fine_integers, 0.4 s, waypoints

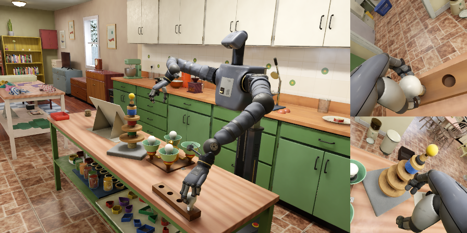R 498 -188 331, 0 0 -100, 99 -10 0, 55, tips 14 12 124, 24 82 125, 6 82 125, -10 40 66, -22 39 60. L 639 523 79, 0 0 -100, -93 -37 -1, 40, tips 15 -18 125, 24 -72 125, 6 -73 125, -9 -40 59, -21 -40 53. Base. Camera 1110 1330 663, -42 -87 -26, -90 43 3
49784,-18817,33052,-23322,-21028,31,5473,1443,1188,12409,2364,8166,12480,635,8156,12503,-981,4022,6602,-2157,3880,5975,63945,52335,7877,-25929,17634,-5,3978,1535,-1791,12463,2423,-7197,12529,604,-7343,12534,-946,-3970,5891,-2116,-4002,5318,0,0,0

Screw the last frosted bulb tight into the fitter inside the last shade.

49813,-18778,33076,-23423,-20925,16,5509,1410,1191,12411,2383,8215,12575,630,8137,12548,-984,4030,6583,-2139,3880,5978,62239,48716,10877,-25942,17716,-65,2450,1616,-2968,12287,2283,-6622,12410,596,-6747,12313,-950,-4025,5734,-2084,-4000,5253,0,0,-5
